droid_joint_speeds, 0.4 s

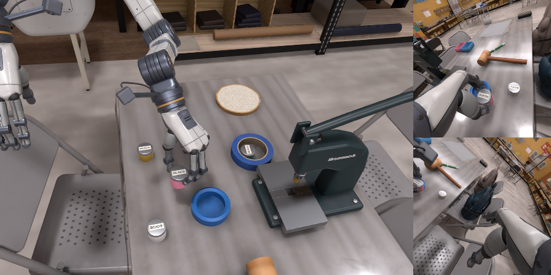R joints 92 18 -82 88 -123 85 -110, 531 3 218, 0 0 -100, 100 0 0, 96, tips 15 -12 123, 21 106 124, 4 106 125, -13 107 122, -28 104 102. L joints 44 25 -21 76 12 -75 58, 620 273 101, 23 -19 -96, -75 -66 -5, 31, tips 15 -23 124, 24 -70 125, 6 -69 125, -10 -41 57, -22 -41 52. Torso joints 516. Camera 1002 202 628, -65 21 -73, 24 97 7

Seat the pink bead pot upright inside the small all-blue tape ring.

[0.00, 0.00, 0.00, 0.00, 0.00, 0.00, 0.00, 0.00, 0.000, 0.000, 0.000, 0.000, 0.000, 0.000, 0.000, 0.000, 0.000, 0.000, 0.000, 0.000, 0.000, 0.000, 0.000, 0.34, 0.03, 0.08, -0.87, 0.17, 0.50, -0.41, 0.83, 0.002, -0.008, -0.003, 0.000, 0.003, -0.001, 0.000, 0.006, -0.003, -0.002, -0.006, -0.004, -0.001, -0.003, -0.002, 0.000]
